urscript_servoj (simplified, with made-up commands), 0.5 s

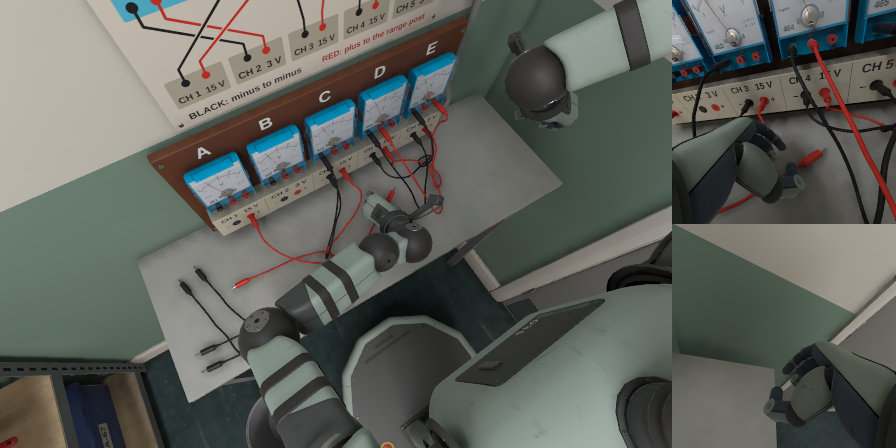R joints 144 23 30 127 82 -22 111, 378 -352 242, 29 -18 -94, -55 -83 -1, 11, tips 14 23 90, 14 57 91, 5 36 62, -8 34 55. L joints 53 12 89 101 21 78 -27, 454 -104 34, 24 -53 -82, -91 -41 0, 12, tips 14 -22 90, 15 -56 92, 5 -37 62, -8 -33 55. Torso joints 759. Base. Camera 222 179 762, 32 -20 -93, -55 -84 -1
right: servoj([2.5218, 0.3998, 0.5294, 2.2242, 1.4382, -0.3788, 1.9391])
right: rq_move(219)
right: set_thumb([0.014, 0.023, 0.090])
right: set_index([0.014, 0.057, 0.091])
right: set_middle([0.005, 0.036, 0.062])
right: set_ring([-0.008, 0.034, 0.055])
left: servoj([0.9320, 0.2111, 1.5608, 1.7637, 0.3744, 1.3646, -0.4640])
left: rq_move(218)
left: set_thumb([0.014, -0.022, 0.090])
left: set_index([0.015, -0.056, 0.092])
left: set_middle([0.005, -0.037, 0.062])
left: set_ring([-0.008, -0.033, 0.055])
set_torso([0.759])
set_base([0.000, 0.000, 0.0000])

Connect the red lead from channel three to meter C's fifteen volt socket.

right: servoj([2.5218, 0.3983, 0.5312, 2.2250, 1.4386, -0.3805, 1.9408])
right: set_thumb([0.013, 0.022, 0.090])
right: set_index([0.014, 0.056, 0.091])
right: set_middle([0.005, 0.037, 0.062])
left: servoj([0.9600, 0.0825, 1.4457, 1.5523, 0.2747, 1.3353, -0.3985])
left: rq_move(219)
left: set_index([0.014, -0.057, 0.091])
set_base([0.000, 0.000, -0.0004])
